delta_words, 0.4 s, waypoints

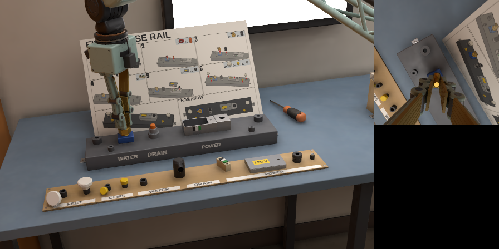R -225 563 1187, 0 100 0, 45 0 90, 16. Base. Camera 677, -3 45 89, 100 6 0

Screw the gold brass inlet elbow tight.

R down 1 cw 5 open 42 B500500500
